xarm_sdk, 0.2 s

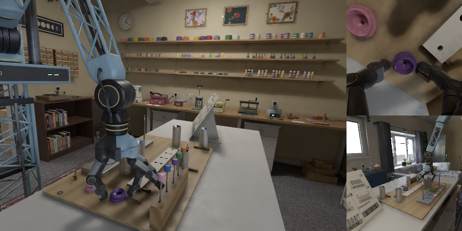R 702 -20 37, 1 0 -100, 72 70 0, 52, tips 0 -39 176, 30 125 157, 0 36 178, -30 124 157. Base. Camera 1042 -391 369, -42 88 -21, 90 44 5
arm.set_servo_cartesian([702.0, -20.3, 37.0, 179.8, 0.3, 134.2])
arm.set_gripper_position(289)
arm.move_thumb(0.0, -39.0, 176.0)
arm.move_index(30.3, 124.7, 156.7)
arm.move_middle(0.0, 36.2, 178.1)
arm.move_ring(-30.3, 124.3, 156.9)
base.move(0.0, 0.0, 0.0)

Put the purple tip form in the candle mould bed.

arm.set_servo_cartesian([701.6, -19.5, 33.5, 179.8, 0.3, 134.2])
arm.set_gripper_position(164)
arm.move_thumb(0.0, -30.4, 176.0)
arm.move_index(30.3, 124.7, 156.6)
arm.move_middle(0.0, 28.7, 178.1)
arm.move_ring(-30.3, 123.6, 157.6)
base.move(0.1, 0.0, 0.0)
